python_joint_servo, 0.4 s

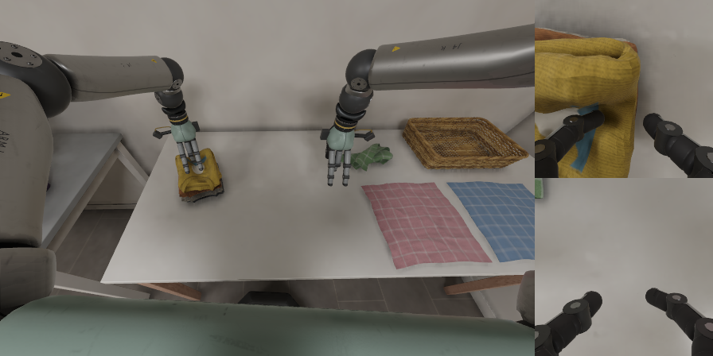R joints 118 26 -129 92 -64 24 -29, 582 -193 137, 0 0 -100, -100 -4 0, 40, tips 0 -30 145, 23 102 129, 0 28 146, -23 103 129. L joints 108 26 -134 63 -67 35 -34, 638 315 89, -10 -4 -99, 93 35 -11, 36, tips 0 27 145, 23 -103 129, 0 -26 147, -23 -101 131. Torso joints 693. Base. Camera 131 4 613, 61 3 -79, 4 -100 0
right.servo_j([2.064, 0.462, -2.244, 1.612, -1.109, 0.416, -0.514])
right.gripper.move(0.040)
right.move_thumb(0.000, -0.030, 0.145)
right.move_index(0.023, 0.102, 0.129)
right.move_middle(0.000, 0.028, 0.146)
right.move_ring(-0.023, 0.103, 0.129)
left.servo_j([1.876, 0.461, -2.346, 1.097, -1.172, 0.610, -0.594])
left.gripper.move(0.036)
left.move_thumb(0.000, 0.027, 0.145)
left.move_index(0.023, -0.103, 0.129)
left.move_middle(0.000, -0.026, 0.147)
left.move_ring(-0.023, -0.101, 0.131)
torso.move(0.693)
base.move(0.000, 0.000, 0.000)

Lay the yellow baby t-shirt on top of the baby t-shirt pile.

right.move_thumb(0.000, -0.029, 0.145)
right.move_index(0.023, 0.103, 0.129)
right.move_ring(-0.023, 0.102, 0.129)
left.servo_j([1.839, 0.454, -2.293, 1.016, -1.201, 0.557, -0.650])
left.move_thumb(0.000, 0.028, 0.145)
left.move_index(0.023, -0.102, 0.129)
left.move_ring(-0.023, -0.103, 0.128)
